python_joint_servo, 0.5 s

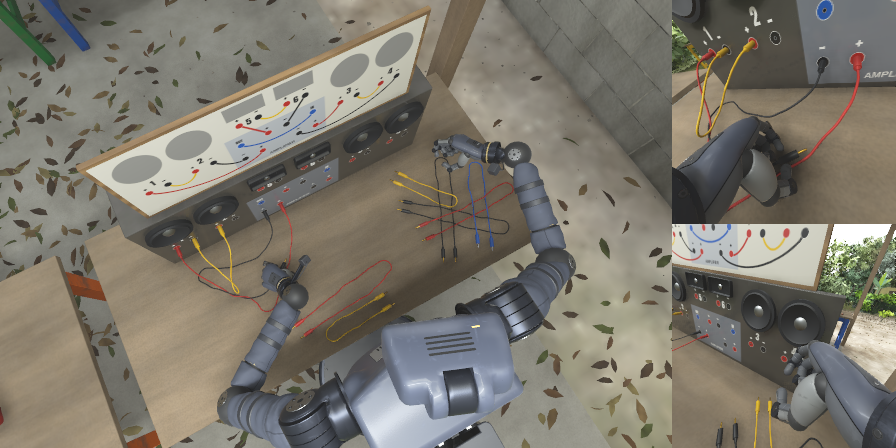R joints 0 50 14 89 101 -62 -25, 509 -405 204, 14 57 -81, 93 21 31, 11, tips 17 29 106, 18 65 108, 6 43 74, -10 40 66, -22 40 59. L joints 18 36 -59 106 -6 -75 109, 478 162 4, 20 -25 -95, -78 -63 0, 11, tips 17 -28 106, 18 -66 107, 6 -44 74, -10 -40 66, -22 -39 59. Torso joints 805. Base. Camera 171 118 1355, 25 -13 -96, -47 -88 0
right.servo_j([-0.001, 0.879, 0.250, 1.557, 1.757, -1.082, -0.441])
right.gripper.move(0.011)
right.move_thumb(0.017, 0.029, 0.106)
right.move_index(0.018, 0.065, 0.108)
right.move_middle(0.006, 0.043, 0.074)
right.move_ring(-0.010, 0.040, 0.066)
right.move_little(-0.022, 0.040, 0.059)
left.servo_j([0.321, 0.631, -1.021, 1.859, -0.102, -1.301, 1.895])
left.gripper.move(0.011)
left.move_thumb(0.017, -0.028, 0.106)
left.move_index(0.018, -0.066, 0.107)
left.move_middle(0.006, -0.044, 0.074)
left.move_ring(-0.010, -0.040, 0.066)
left.move_little(-0.022, -0.039, 0.059)
torso.move(0.805)
base.move(0.000, 0.000, 0.000)

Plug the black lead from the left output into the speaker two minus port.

right.move_thumb(0.017, 0.029, 0.107)
right.move_index(0.017, 0.066, 0.108)
right.move_little(-0.021, 0.039, 0.060)
left.servo_j([0.316, 0.625, -1.022, 1.840, -0.111, -1.286, 1.900])
left.gripper.move(0.005)
left.move_thumb(0.017, -0.033, 0.106)
left.move_index(0.018, -0.061, 0.107)
left.move_little(-0.021, -0.039, 0.059)
